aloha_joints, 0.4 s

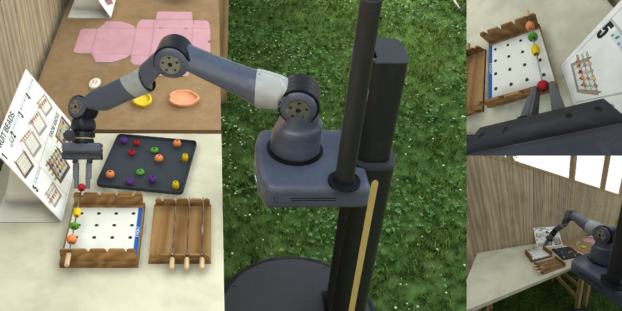R joints 9 78 42 42 72 -117, 679 47 79, 1 64 -76, 100 -1 0, 21. Torso joints 590. Base. Camera 316 1633 1376, -4 -80 -60, -100 3 2
[0.156, 1.367, 0.739, 0.736, 1.254, -2.038, 0.20, 0.590, 0.000, 0.000, 0.000]

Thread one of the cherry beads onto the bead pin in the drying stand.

[0.113, 1.376, 0.745, 0.756, 1.226, -2.018, 0.00, 0.590, 0.000, 0.000, 0.000]
